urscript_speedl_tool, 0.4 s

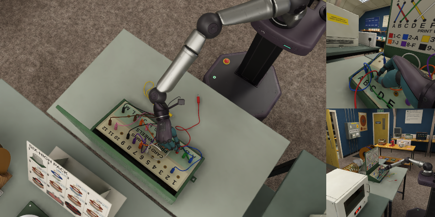R 52 1281 258, 47 72 -51, -24 -45 -86, 0, tips 20 39 125, 16 55 126, 6 45 65, -10 42 58, -22 41 52. Base. Camera 2192, -1 95 32, 100 1 0

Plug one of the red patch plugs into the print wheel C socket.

speedl(in_tool([0.028, 0.017, -0.025, 0.14, 0.02, 0.13]), a=5)
rq_move(255)
set_thumb([0.000, 0.000, 0.000])
set_index([0.000, 0.000, 0.000])
set_middle([0.000, 0.000, 0.000])
set_ring([0.000, 0.000, 0.000])
set_little([0.000, 0.000, 0.000])
set_base([0.000, 0.000, 0.000])
